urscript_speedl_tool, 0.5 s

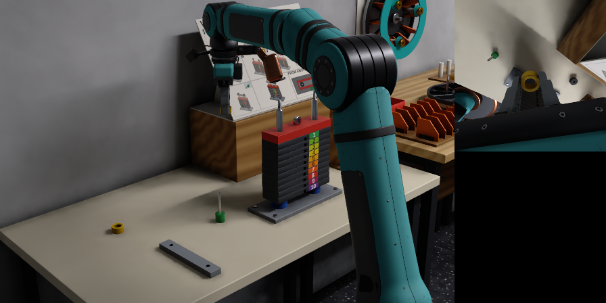R -17 466 1552, 0 100 0, 5 0 100, 29. Camera 719, -1 35 94, 100 3 0

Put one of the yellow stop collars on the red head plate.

speedl(in_tool([-0.179, -0.098, -0.146, 0.00, 0.00, 0.01]), a=5)
rq_move(211)
